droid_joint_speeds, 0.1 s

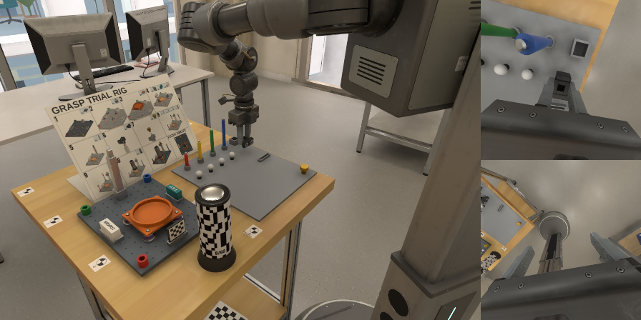R joints 134 35 -89 141 -76 42 -159, 330 -202 489, 0 0 -100, 0 -100 0, 110. L joints 78 28 -113 83 -60 -7 -7, 528 250 58, 0 0 -100, 47 -88 0, 25. Torso joints 944. Base. Camera -428 604 601, 80 -28 -53, -34 -94 -1

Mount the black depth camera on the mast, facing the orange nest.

[0.00, 0.00, 0.00, 0.00, 0.00, -0.01, -0.01, 0.00, 0.06, 0.06, 0.02, 0.10, -0.05, 0.01, 0.03, 1.00, 0.001, 0.000, 0.000, 0.00]
